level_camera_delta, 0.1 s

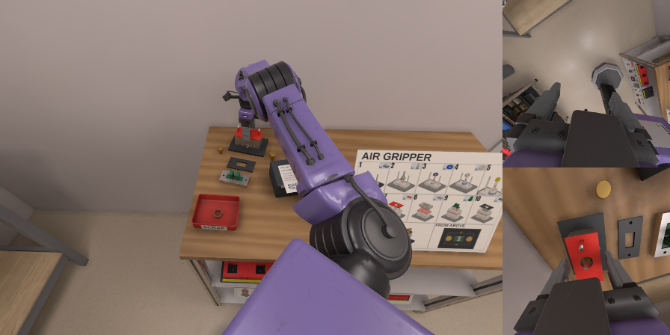R -9 589 690, 0 100 0, -26 0 -97, 68. L -544 161 -180, 0 100 0, 64 0 77, 94. Base. Head -50 49. Camera 670, 0 76 65, 100 0 0

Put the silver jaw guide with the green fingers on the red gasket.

R499492499 L500500500 B500500500 E501500
